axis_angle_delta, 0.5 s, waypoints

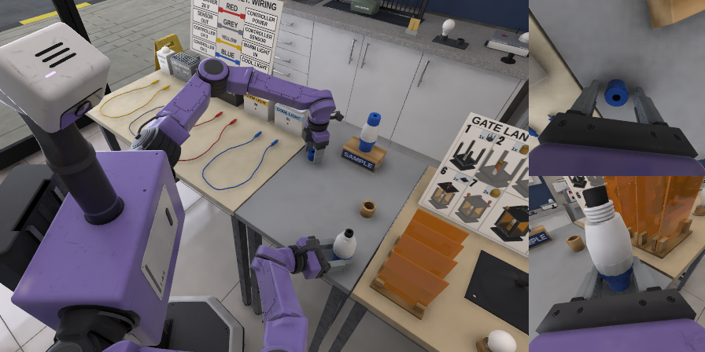R 551 61 29, 93 25 -26, 26 -97 0, 52. L 524 460 18, 0 0 -100, 30 -95 0, 62. Base. Camera 339 -349 769, 1 68 -73, 100 -2 0

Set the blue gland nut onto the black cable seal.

right position: 0.0 0.1 0.1; rotation: 0.83 -0.46 -0.32 0.3; gripper: 4.3
left position: 0.0 0.0 0.0; rotation: -0.11 -0.98 0.18 0.5; gripper: 3.0
base: 0.0 0.0 0.0
